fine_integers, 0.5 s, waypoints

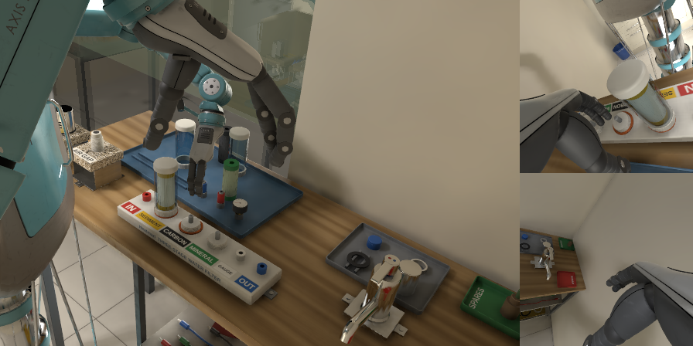R 418 -302 544, 0 0 -100, 100 -1 0, 96, tips 15 -12 123, 21 106 124, 4 106 125. L 376 262 118, 0 0 -100, 10 99 0, 64, tips 15 -7 125, 24 -86 126, 6 -86 125. Base. Camera 425 -706 771, 8 84 -53, 99 -3 10
41781,-30191,54428,22290,22120,9,9600,1503,-1202,12308,2122,10564,12425,404,10633,12532,37594,26208,11844,1629,31351,65,6361,1498,-725,12466,2391,-8550,12557,638,-8623,12505,0,0,0

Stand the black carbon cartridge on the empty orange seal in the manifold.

41805,-30201,54384,22291,22115,0,9600,1500,-1198,12308,2123,10560,12426,403,10630,12534,39867,37442,16215,-10423,29635,67,6380,1560,-707,12471,2388,-8571,12557,642,-8596,12501,-2,-2,-1
